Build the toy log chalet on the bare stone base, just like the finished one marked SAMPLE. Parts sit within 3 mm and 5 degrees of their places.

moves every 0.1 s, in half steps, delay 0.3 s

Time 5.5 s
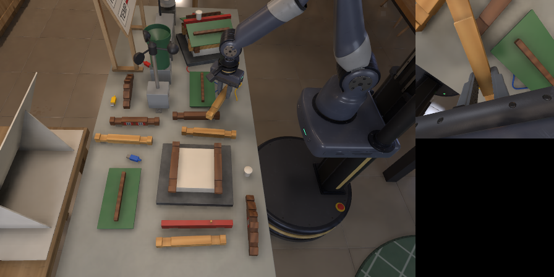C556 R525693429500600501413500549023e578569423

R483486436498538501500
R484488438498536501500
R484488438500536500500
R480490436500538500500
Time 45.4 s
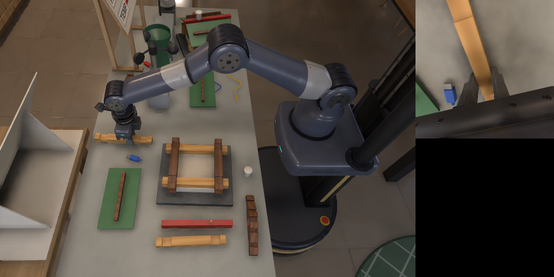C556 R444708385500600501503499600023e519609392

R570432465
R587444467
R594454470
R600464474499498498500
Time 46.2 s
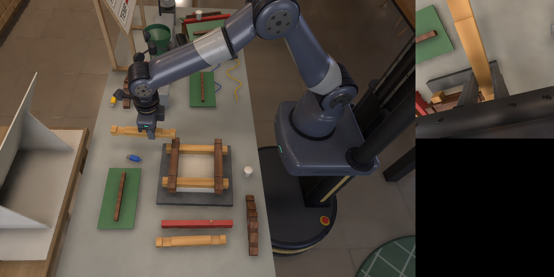C556 R469680374499600500502500600023e541579387

R606498489
R596510492499498498500
R577520494
R546526497
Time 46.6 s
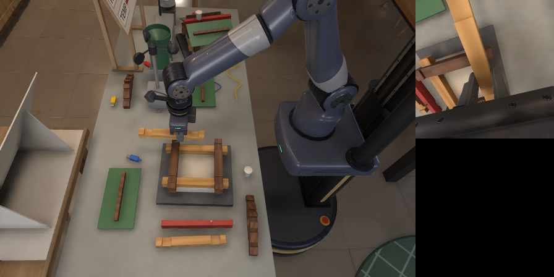C556 R492677370500600500502500600023e557567387

R519524501
R505516502
hold
R500498500499500503500
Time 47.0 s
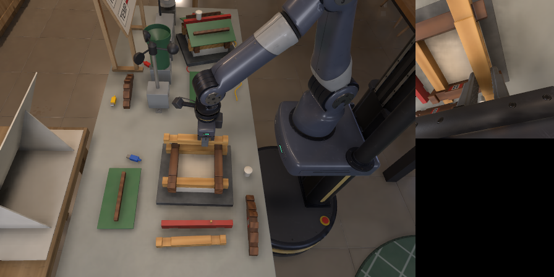C556 R508680369500600500501500600023e565563387

hold
R501498502
hold
hold
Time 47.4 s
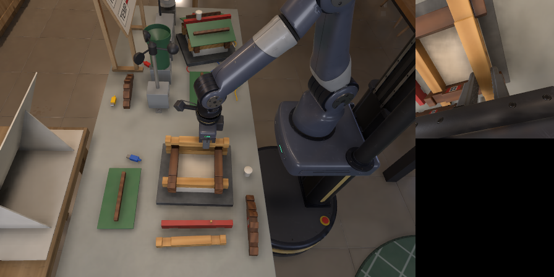C556 R509683369500600500501500600023e564563386

R501500502
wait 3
R499508503
R499516503499500498500
R499520503
R501520502
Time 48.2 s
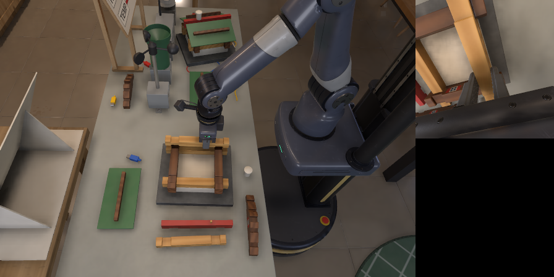C556 R509683369499600500501500600023e564563386

R503516501
R501514502
R501508502
hold
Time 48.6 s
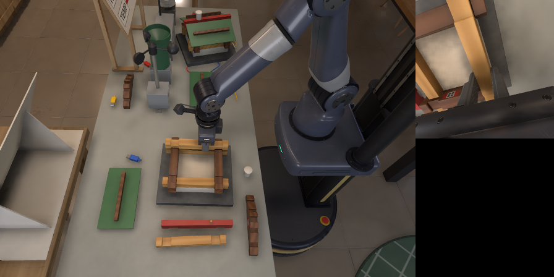C556 R508688369500600500501500600023e561565386

hold
R501502502500500500514
hold
hold
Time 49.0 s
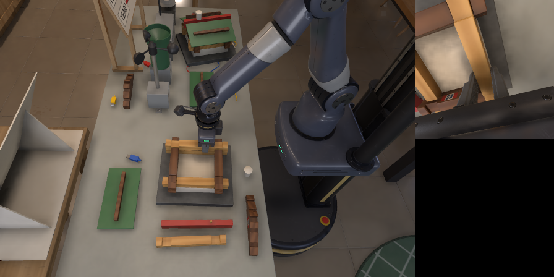C556 R508689369500600500501500600023e560565385

hold
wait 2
R501480502
R501460497498500501510
R500450475
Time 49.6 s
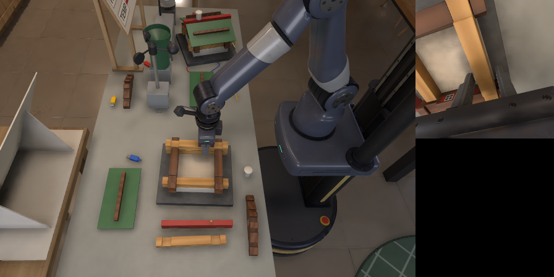C556 R508689369500600500501500600037e559566385

R498452448500498500500
R497470421
R496490406
R497506401500498500500
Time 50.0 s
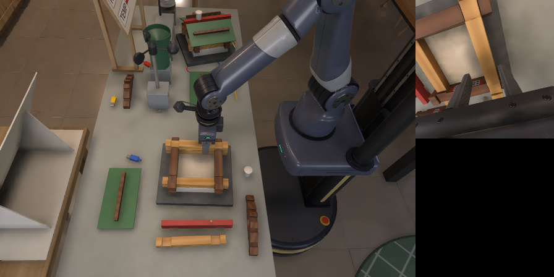C556 R508682367500600499501501600047e564563386

R496514399500496500500
R496518399
R496522403498498501500
R498526402498498501500
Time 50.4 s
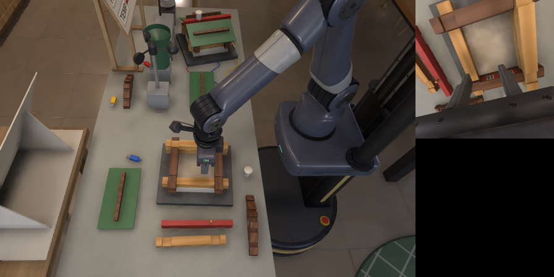C556 R508680345500600500499500600047e564565378

R497528405500498500500
R497532405500496500500
R496536411
R497538421
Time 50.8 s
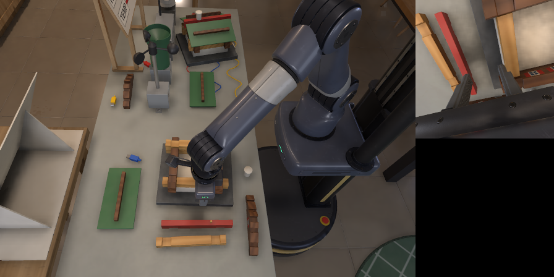C556 R507685323500600500497500600047e559572365

R498538435
R499532457498498501500
R500522479
R501510493
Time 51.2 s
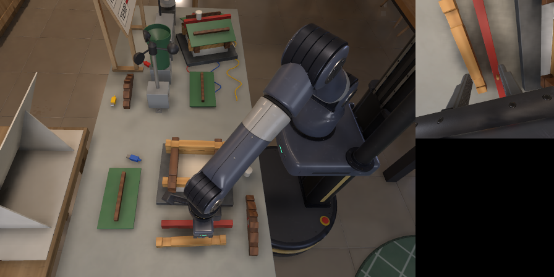C556 R506693304500600501496499600047e554582353

hold
hold
hold
hold
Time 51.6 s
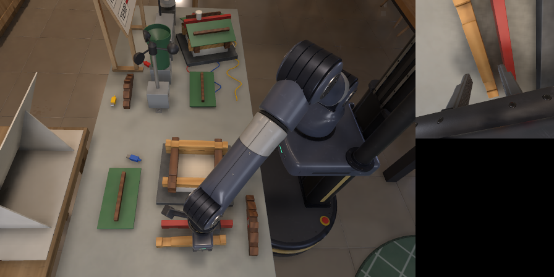C556 R506697299500600501495499600047e553587348

R501514502
R504532503498500501493
R504540503
R504536503500500500500
R501528502
R501518502
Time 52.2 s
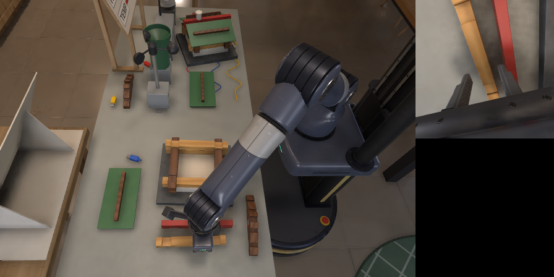C556 R506701299500600500495500600044e552589347

R501508502
hold
hold
R501498502500500500460
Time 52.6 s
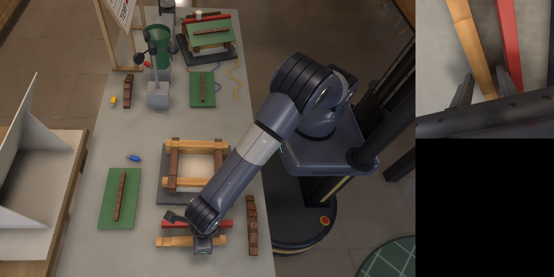C556 R507708300500600500495500600040e550592345

hold
hold
hold
hold
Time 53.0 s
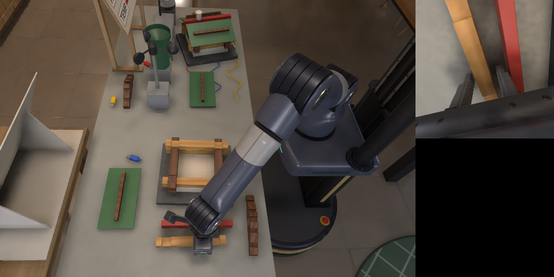C556 R507708300500600500495500600036e550593345

hold
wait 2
R501478502
R502456503
R501430513
